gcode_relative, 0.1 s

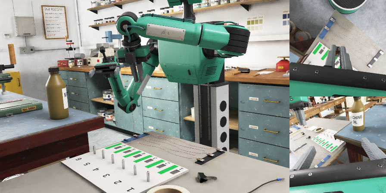R 573 -74 258, 66 74 -17, 74 -67 -4, 110. L 609 246 260, -26 -13 -96, -49 87 1, 11. Camera 1261 1104 393, -61 -77 -19, -78 63 -6

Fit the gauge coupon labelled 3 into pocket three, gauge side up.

T2 G91 G1 X-2.5 Y11.0 Z-1.3 A0.0 B0.2 C-5.3 S0.0
